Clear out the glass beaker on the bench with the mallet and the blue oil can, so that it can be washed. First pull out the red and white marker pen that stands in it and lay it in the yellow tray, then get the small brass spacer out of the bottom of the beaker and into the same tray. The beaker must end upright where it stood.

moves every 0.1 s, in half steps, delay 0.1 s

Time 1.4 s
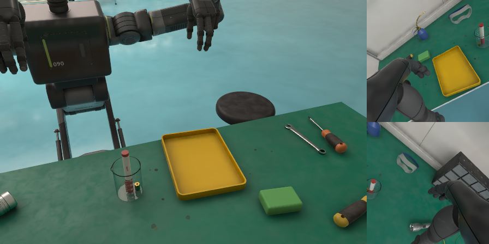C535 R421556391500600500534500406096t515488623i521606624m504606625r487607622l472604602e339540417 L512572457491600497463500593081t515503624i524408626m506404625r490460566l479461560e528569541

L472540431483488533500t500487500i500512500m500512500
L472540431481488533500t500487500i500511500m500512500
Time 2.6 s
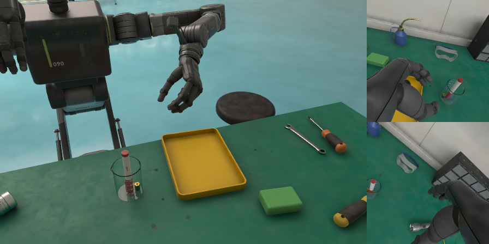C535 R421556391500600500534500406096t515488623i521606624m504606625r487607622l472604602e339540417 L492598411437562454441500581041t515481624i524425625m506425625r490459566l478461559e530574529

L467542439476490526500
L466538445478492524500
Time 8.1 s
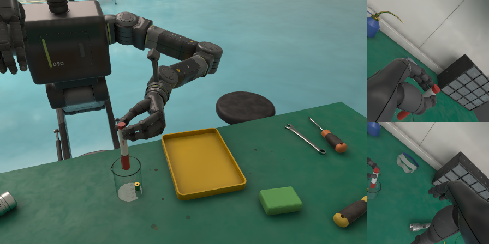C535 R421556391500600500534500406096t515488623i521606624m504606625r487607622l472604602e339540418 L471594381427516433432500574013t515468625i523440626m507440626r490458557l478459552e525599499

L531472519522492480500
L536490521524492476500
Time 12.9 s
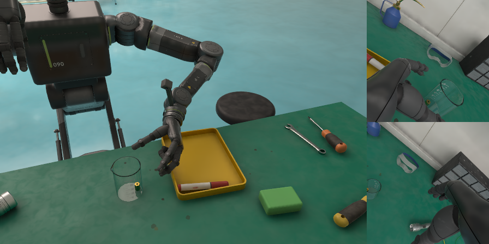C535 R421556391500600500534501406096t515488623i521606624m504606625r487607622l472604602e340540417 L481626391429531436433500574096t515512623i524394624m506394626r490460566l479461560e527605512

hold
hold
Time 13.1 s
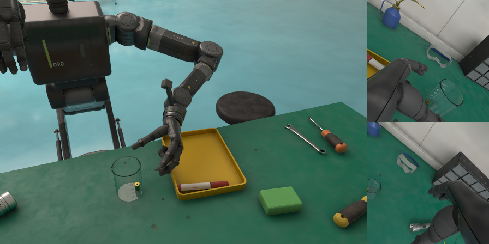C535 R421556391500600500534500406096t515488623i521606624m504606625r487607622l472604602e340540417 L481625391429531436433500574096t515512623i524394624m506394626r490460566l479461560e527605512

hold
L498498502
Li499500500r500500501
Lm499500500r500503509l501501503
Li498500500m498500500r499490538l501501522
Li498500500r496464554l497481545
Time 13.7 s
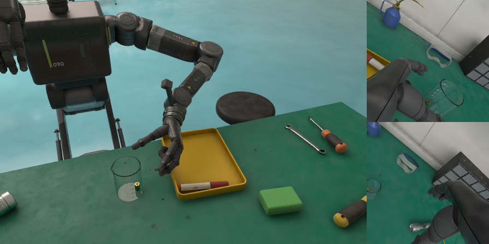C535 R421556391500600500534501406096t515488623i521606624m504606625r487607622l472604602e340540417 L481626391429531436433500574096t515512623i523394624m506394626r490461568l479461560e527605512

Li498500500r498439545l493445542
Lr499445520l492436521
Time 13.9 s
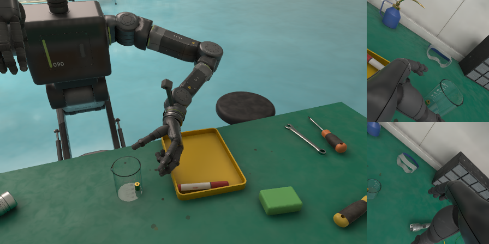C535 R421556391500600500534501406096t515488623i521606624m504606625r487607622l472604602e340540417 L481626391429531436433500574096t515512623i522394624m505394626r489454602l480462583e527605512

Lr500465502l495453499
Lr500485498l500483495
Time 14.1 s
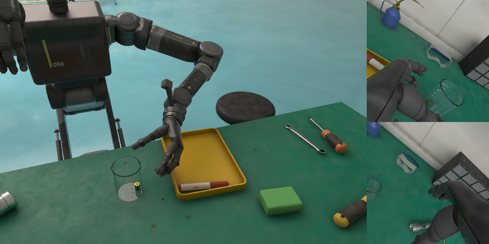C535 R421556391500600500534501406096t515488623i521606624m504606625r487607622l472604602e340540417 L481626391429531436433500574096t515512623i521394624m505394626r487409624l473416609e527605512

Lr500493499l500494497
Lr500497499
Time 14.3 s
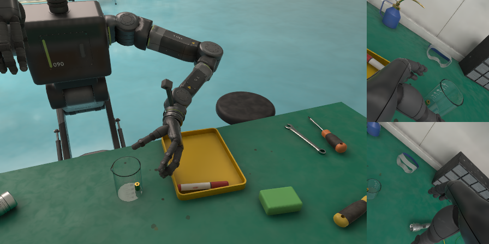C535 R421556391500600500534501406096t515488623i521606624m504606625r487607622l472604602e340540417 L481626391429531436433500574096t515512623i521394624m505394626r487396623l472398604e527605512

hold
hold
hold
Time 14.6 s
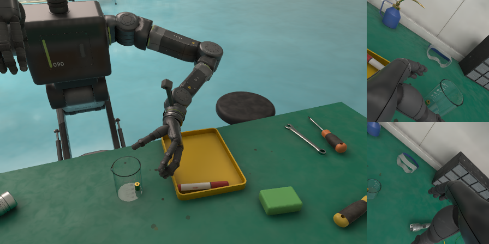C535 R421556391500600500534501406096t515488623i521606624m504606625r487607622l472604602e340540417 L481626391429531436433500574096t515512623i521394624m505394626r487393622l472396602e527605512

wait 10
L489500491
L479504482
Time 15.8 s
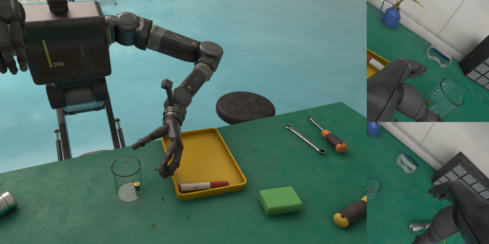C535 R421556391500600500534501406096t515488623i521606624m504606625r487607622l472604602e340540417 L481626391429531436433500574096t515512623i521394624m505394626r487393622l472396602e527605512

L470506475
L466506471t500493501i500506501m499503499r500503500l500502501
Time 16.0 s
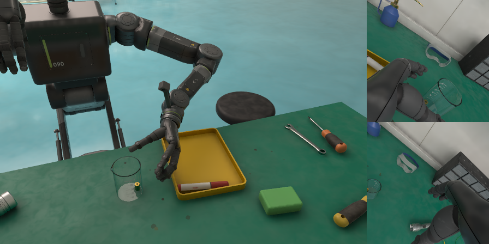C535 R421556391500600500534500406096t515488623i521606624m504606625r487607622l472604602e340540417 L479626388429531437433500574096t515512623i521394624m505394626r487393622l472396602e526607510

L464506471t500492501i500508501m500505499r500505500l500503502
L468506473i500507501m500504500r500505500
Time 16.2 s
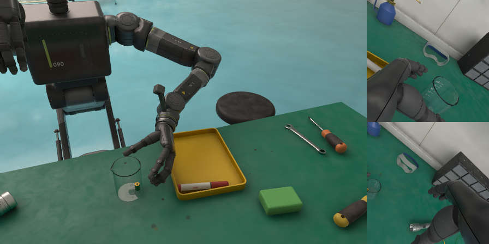C535 R421556391500600500534501406096t515488623i521606624m504606625r487607622l472604602e340540417 L475627385429531437433500575096t516508624i521398625m504396625r487395622l472397603e524609506

L472502478m500506500r500505500e489508469
L477500482500498500500t500495501i500502501m500502501r500504500l501503502
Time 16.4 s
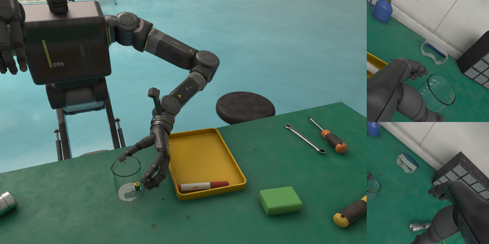C535 R421556391500600500534501406096t515488623i521606624m504606625r487607622l472604602e340540417 L472628382429531437433500575089t516504624i521402625m504398625r487398622l472399604e523611503

L483500487t499500500i500501500m500504500
L485500491
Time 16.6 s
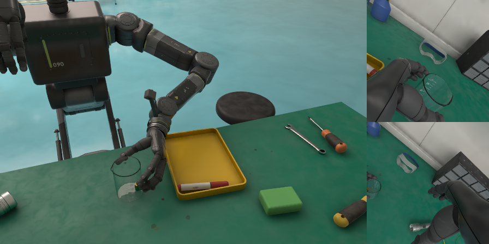C535 R421556391500600500534501406096t515488623i521606624m504606625r487607622l472604602e340540417 L470628380430531436433500574085t515502624i521403626m504401625r488401622l472400605e522611500

L492498495m500502500
Lt500501500i500499500
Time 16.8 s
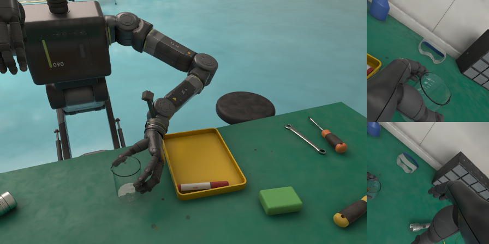C535 R421556391500600500534501406096t515488623i521606624m504606625r487607622l472604602e340540417 L469629379430531436433500574085t515503624i521403626m504403625r488402622l472401605e521612499

L498496500
Lt500493500i500506500m500506500r500506500l500502501
Lt500488500i500511500m500511500r500511500l500506503
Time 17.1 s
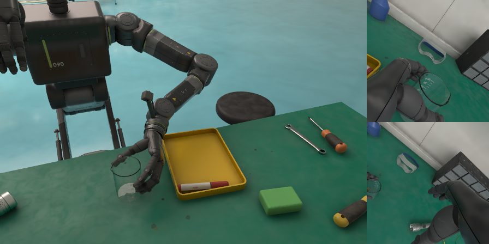C535 R421556391500600500534500406096t515488623i521606624m504606625r487607622l472604602e340540417 L469628379430531436433500574086t515504624i521403626m504403625r488402622l472402605e521612498

L498498502t500488500i500511500m500512500r500512500l500507503
Lt500488500i500511500m500512500r500512500l500509503
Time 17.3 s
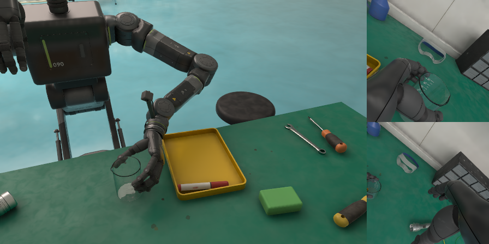C535 R421556391500600500534500406096t515488623i521606624m504606625r487607622l472604602e340540417 L469629379430531436433500574070t515496624i521411626m504410625r488410622l472405607e521612498

Lt500502500i500511500m500507500r500511500l500510502
Lt500492500i500501500m500500499r500501500l500507501
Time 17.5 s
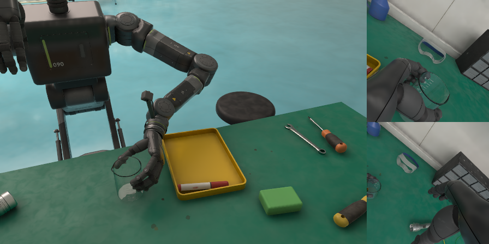C535 R421556391500600500534501406096t515488623i521606624m504606625r487607622l472604602e340540417 L469629379430531436433500574064t515494624i521415626m504415626r487414622l472411609e521612498

Lt501481499i500502500m500500499r500501500l500503500
Lt501471498i500503500m500500499r500501500
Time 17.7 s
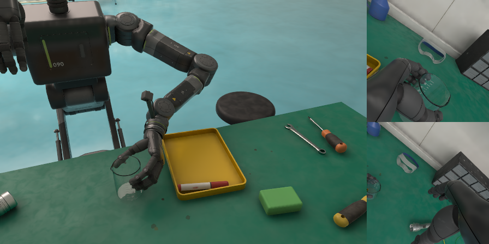C535 R421556391500600500534501406096t515488623i521606624m504606625r487607622l472604602e340540417 L469629379430531436433500574065t515496624i521417626m504416625r487416622l472416610e521612498

Lt501476498i500508500m500504500r500502500
Lt500478497i500513499m500509499l500502500
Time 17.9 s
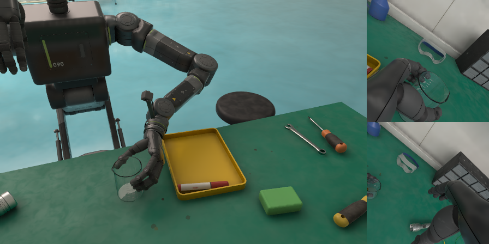C535 R421556391500600500534501406096t515488623i521606624m504606625r487607622l472604602e340540417 L469628379430531436433500574062t516491624i521414626m504413625r487413622l472416609e521612498

hold
hold
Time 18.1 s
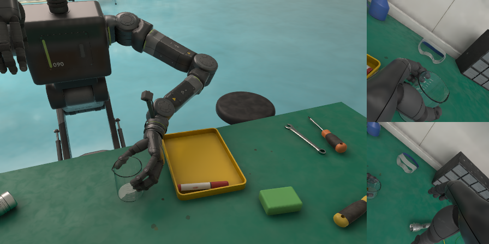C535 R421556391500600500534501406096t515488623i521606624m504606625r487607622l472604602e340540417 L469629379430531436433500574062t516491624i521414626m504413625r487412622l472417609e521612498

Lm500508499
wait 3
L500498502
hold
hold
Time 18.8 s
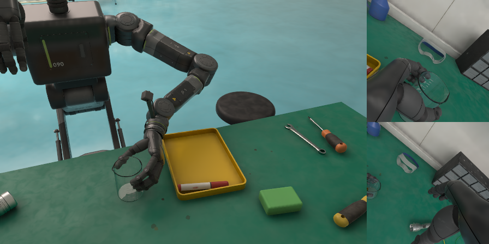C535 R421556391500600500534501406096t515488623i521606624m504606625r487607622l472604602e340540417 L469629379430531436433500574062t516491624i521415625m504414625r487413622l472418609e521612498

L498498502
L498496502t499478497i499511499r501503500
L498480502502500498500
L500462502504500496500
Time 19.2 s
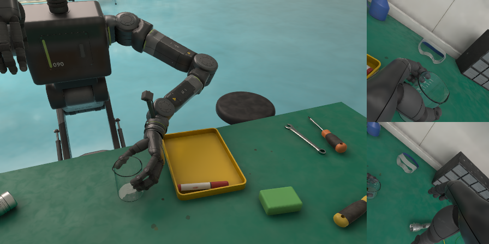C535 R421556391500600500534501406096t515488623i521606624m504606625r487607622l472604602e340540417 L469629379430531436433500574062t515491624i521415625m504414625r487413622l472418609e521612498

L508448505507500493500
L519450512511500487500
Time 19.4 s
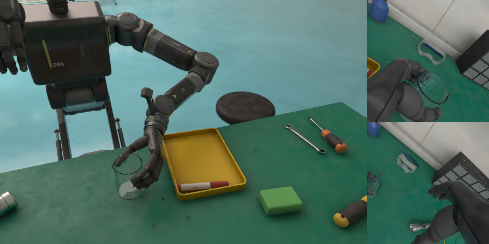C535 R421556390500600500534501406096t515488623i521606624m504606625r487607622l472604602e340540417 L469625379430533436433500574062t515491624i521415625m504414625r488413622l472418609e522609498

L533456517516500481500e521416508
L544468522520498478500e519414512
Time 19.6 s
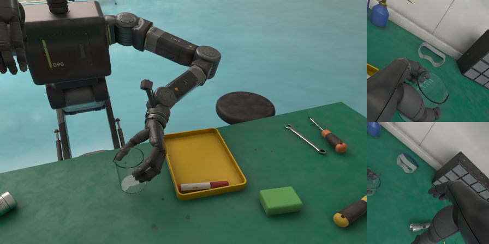C535 R421556391500600500534501406096t515488623i521606624m504606625r487607622l472604602e340540417 L471620380432538438432500574062t514491624i521415625m504414625r488413622l472418609e524602498

L554476525524496476500
L558482527526496474500
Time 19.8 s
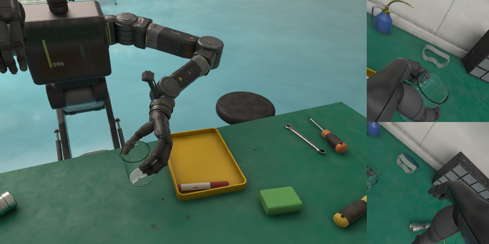C535 R421556391500600500534500406096t515488623i521606624m504606625r487607622l472604602e340540417 L476618382436547440432500573062t514491624i521415625m504414625r488413622l472418609e526593499

L560482527526496472500
L560486529528496472500
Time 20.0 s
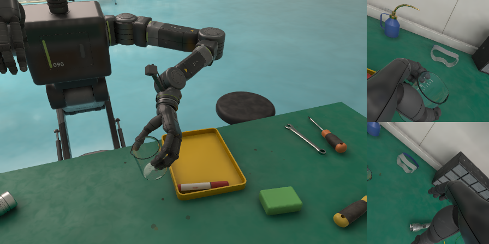C535 R421556391500600500534501406096t515488623i521606624m504606625r487607622l472604602e340540417 L483616385441558444431500572062t514491624i521415625m504414625r488413622l472418609e527586501

L558488527528496472500
L558490525528496472500
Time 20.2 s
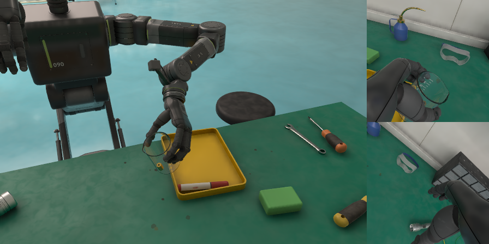C535 R421556391500600500534501406096t515488623i521606624m504606625r487607622l472604602e340540417 L490616388449569449429500571062t514491624i521415625m504414625r488413622l472418609e528582503

L556494525528496472500e496468496
L554500523528498474500e496470496
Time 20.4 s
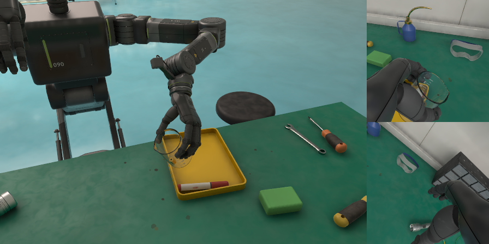C535 R421556391500600500534500406096t515488623i521606624m504606625r487607622l472604602e340540417 L496615391457579456428500570062t514491624i521415625m504414625r488413622l472418609e528579504

L552506522528498474500
L550512522528496474500
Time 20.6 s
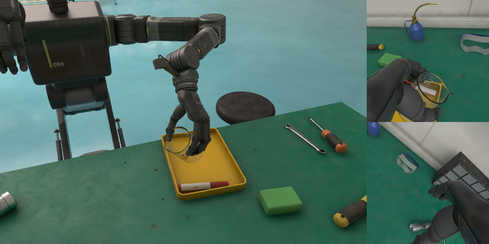C535 R421556391500600500534501406096t515488623i521606624m504606625r487607622l472604602e340540417 L503616394465587464428499569062t514491624i521415625m504414625r488413622l472418609e527575504

L550512522528496472500
L550514520528496472500
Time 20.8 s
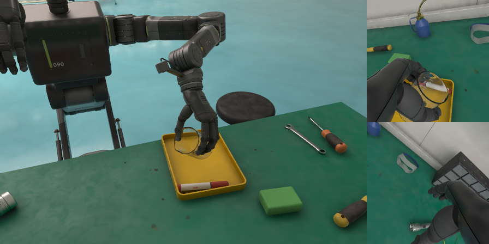C535 R421556391500600500534501406096t515488623i521606624m504606625r487607622l472604602e340540417 L509618396474593473427499568062t514491624i521415625m504414625r488413622l472418609e527574502

L548514520528496474500
L548516520528496474500
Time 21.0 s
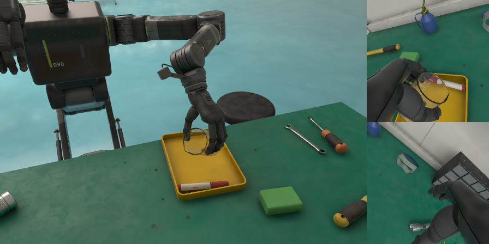C535 R421556391500600500534501406096t515488623i521606624m504606625r487607622l472604602e340540417 L515620399483597482426500567062t514491624i521415625m504414625r488413622l472418609e526573501

L548516520528496474500e490486477
L544514520528496476500e488486473
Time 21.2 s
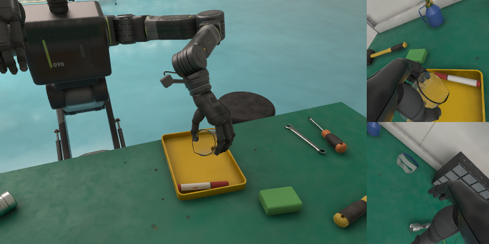C535 R421556391500600500534501406096t515488623i521606624m504606625r487607622l472604602e340540417 L521622401493599492425500566062t514491624i521415625m504414625r488413622l472418609e525572499

L539510517524498480500e490490477
L529508512517498483500
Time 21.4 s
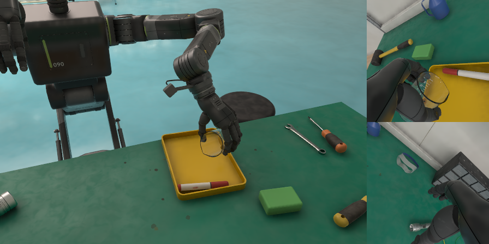C535 R421556391500600500534500406096t515488623i521606624m504606625r487607622l472604602e340540418 L526624403501600502424499565062t514491624i521415625m504414625r488413622l472418609e524570496

L517504507511498491500
L504500504504500496500
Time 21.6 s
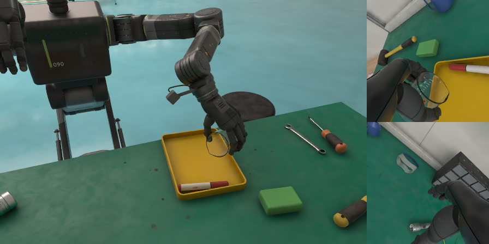C535 R421556391500600500534501406096t515488623i521606624m504606625r487607622l472604602e339540417 L530625405507599509423500564062t514491624i521415625m504414625r488413622l472418609e524570495

hold
hold
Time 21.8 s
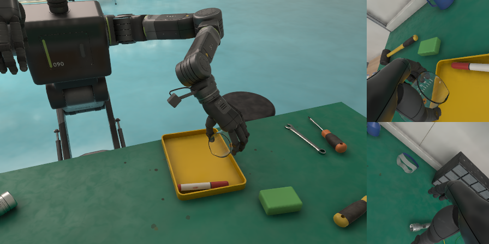C535 R421556391500600500534501406096t515488623i521606624m504606625r487607622l472604602e339540417 L531625405508599511423499564062t515491624i521415625m504414625r488413622l472418609e523570494

L494500498504500494500
L492504495511500491500
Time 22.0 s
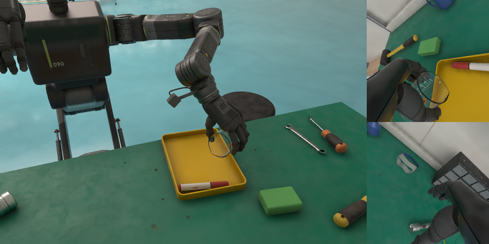C535 R421556391500600500534501406096t515488623i521606624m504606625r487607622l472604602e339540417 L531625405509599511423500564062t515491624i521415625m504414625r488413622l472418609e523570494

L491508493515500485500
L489510493519498484500
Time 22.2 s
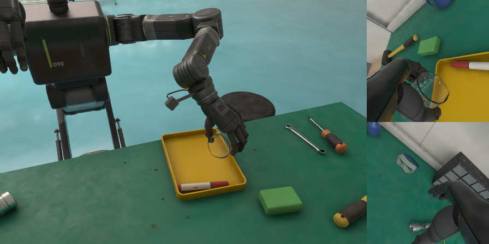C535 R421556391500600500534500406096t515488623i521606624m504606625r487607622l472604602e339540417 L531626405512598514423500564062t515491624i521415625m504414625r488413622l472418609e522570492

L487512493522498482500
L489512493522500482500
